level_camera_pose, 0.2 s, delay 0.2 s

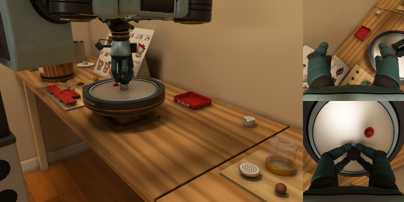R -105 258 897, 0 100 1, 17 -1 99, 7, tips 19 -11 130, 19 12 130, -19 14 130, -19 -15 131. L -93 109 1096, 77 63 -6, -25 22 -94, 112, tips 19 66 131, 19 -66 131, -19 -66 131, -19 66 131. Base. Camera 1202, -1 36 93, 100 2 0
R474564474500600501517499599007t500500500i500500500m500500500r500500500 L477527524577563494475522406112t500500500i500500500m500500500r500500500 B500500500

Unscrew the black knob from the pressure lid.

R474564474500600500448500586000t499507497i501485493m500482492r501520491
